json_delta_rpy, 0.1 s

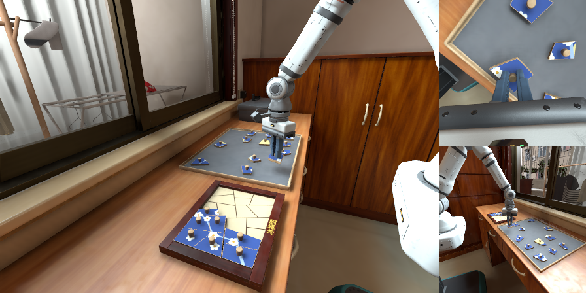R 505 -30 67, -1 0 -100, 88 -47 -1, 11. Camera 289 633 369, 53 -76 -37, -83 -56 -3

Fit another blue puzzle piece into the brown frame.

{"arm": {"position": {"x": -2.2, "y": 28.9, "z": 2.1}, "rotation": {"roll": -0.1, "pitch": 0.0, "yaw": 1.6}, "grip": 0.00}}
